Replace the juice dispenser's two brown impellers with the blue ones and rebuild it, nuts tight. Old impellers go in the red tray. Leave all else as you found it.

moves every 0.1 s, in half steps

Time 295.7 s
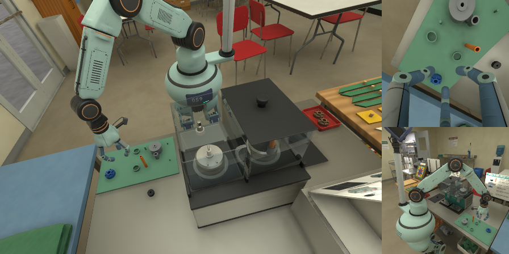C545 R398648366501600501534500406048t500468647i528516647m472516646e441525410

R408544455498490502500
R423556462498490500500
R455558476498492500500
R484550489498494502500
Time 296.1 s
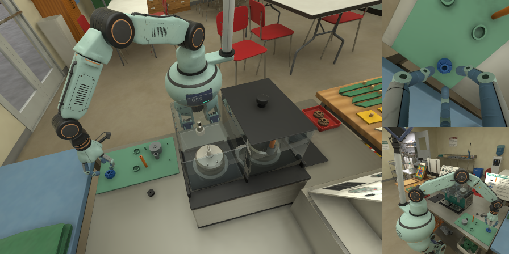C545 R382658358501600501540500408048t500468647i528516647m472516646e430543406

R499530496
hold
hold
R500500498500500500500
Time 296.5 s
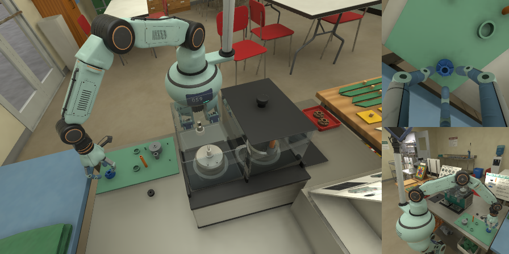C545 R381663358500600500541500409048t500468647i528516647m472516646e430545405

hold
R500500500
Rt500494500i505503500m495503500
R500498500
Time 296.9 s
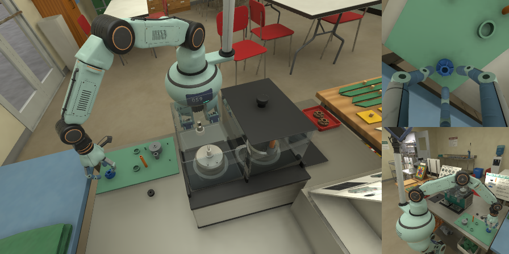C545 R381663358500600500542500409051t500466647i529517647m471517646e430546405

R500500500
R503516504i502501500
R504532509
R503536506
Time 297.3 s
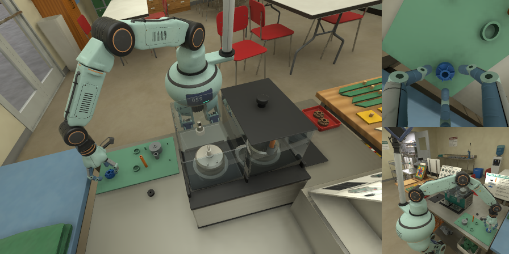C545 R382667359500600500542500409060t500462647i533519647m467519646e429547405

R500532502
R500520500
hold
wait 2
Rt500505500i496497500m504498500
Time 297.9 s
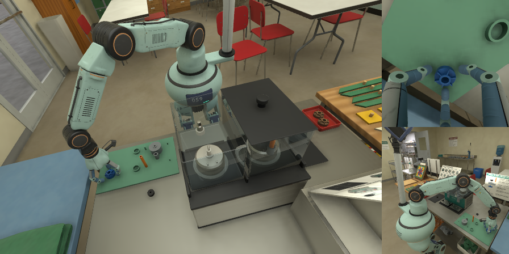C545 R382671359500600500542500409060t500462647i533519647m467519646e429550404

hold
Rt500505500i496497500m504498500
Rt500505500i495498500m504498500
Rt500505500i495498500m504498500
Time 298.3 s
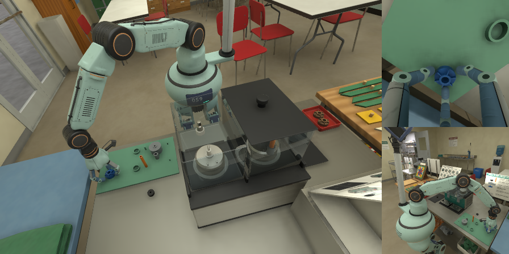C545 R382671359500600500542500409048t500468647i528516647m471517646e429550404

Rt500505500i495498500m504498500
Rt500505500i496497500m504498500
Rt500505500i496497500m504498500
Rt500499500i500499500m504498500
Rt500504499i495497498m504497499
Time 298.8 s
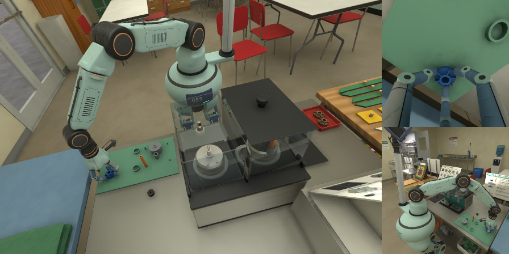C545 R382671359500600500542500409039t500473647i524514647m476515647e429550404

Rt500509496i489494495m509494496
Rt500511496i487493494m511493495
R500486500
R502462500i489492495
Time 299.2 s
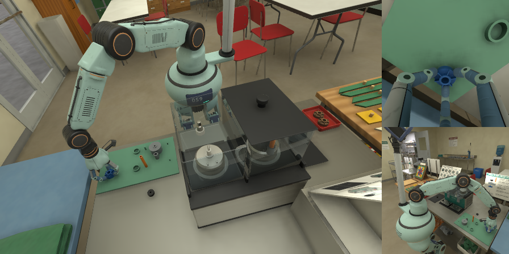C545 R382670359500600500542500409037t500474646i522514646m476514646e429549404

R518436497
R545418491t500510496
R568406485t500511496i488491495m512493495
R582406482
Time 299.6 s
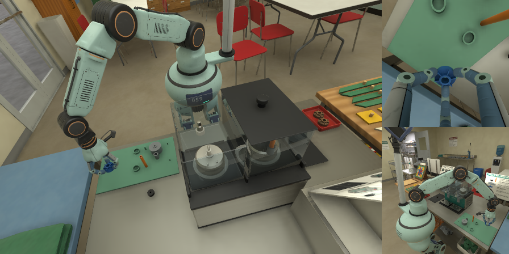C545 R390653357500600500541500409037t500474646i522514646m477514646e437534406

R588410481
R590410480
R590410480500500498500
R592410482
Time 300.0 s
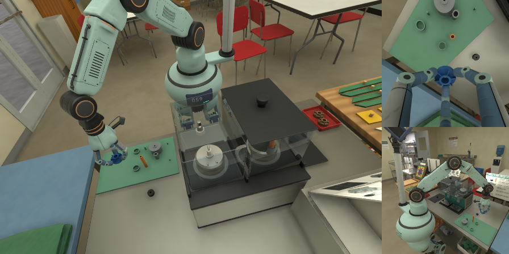C545 R410633352499600499541500409037t500474646i522513646m477514646e451518410

R592410482
R588410481
R588410479
R590412480
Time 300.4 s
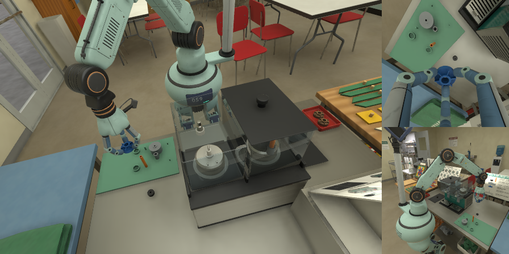C545 R429613348500600499541499409037t500474646i522513646m477514646e464507416

R592410480
R588410481
R590410480
R592414480
